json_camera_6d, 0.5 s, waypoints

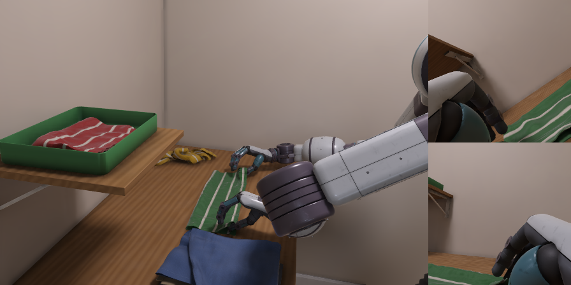R 105 117 1573, -65 69 -32, -71 -70 -9, 21, tips 21 37 153, 30 79 154, 6 77 154. L 44 254 1186, -70 64 32, 69 71 9, 21, tips 21 -38 153, 30 -79 155, 6 -79 155. Base. Camera 669, 4 -94 -33
{"right": {"position": [0.105, 0.117, 1.573], "rotation": [0.286, -0.173, -0.942, -0.708, -0.701, -0.086], "gripper": 0.021, "thumb": [0.021, 0.037, 0.153], "index": [0.030, 0.079, 0.154], "middle": [0.006, 0.077, 0.154]}, "left": {"position": [0.044, 0.254, 1.186], "rotation": [0.172, -0.287, 0.942, 0.693, 0.715, 0.091], "gripper": 0.021, "thumb": [0.021, -0.038, 0.153], "index": [0.030, -0.079, 0.155], "middle": [0.006, -0.079, 0.155]}, "base": [0.000, 0.000, 0.000]}

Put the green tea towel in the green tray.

{"right": {"position": [0.173, 0.116, 1.556], "rotation": [0.287, -0.174, -0.942, -0.707, -0.702, -0.086], "gripper": 0.020, "thumb": [0.021, 0.038, 0.154], "index": [0.030, 0.078, 0.155], "middle": [0.006, 0.078, 0.154]}, "left": {"position": [0.104, 0.244, 1.168], "rotation": [0.172, -0.287, 0.942, 0.693, 0.715, 0.091], "gripper": 0.021, "thumb": [0.021, -0.037, 0.153], "index": [0.030, -0.078, 0.154], "middle": [0.006, -0.079, 0.155]}, "base": [0.000, 0.000, 0.000]}
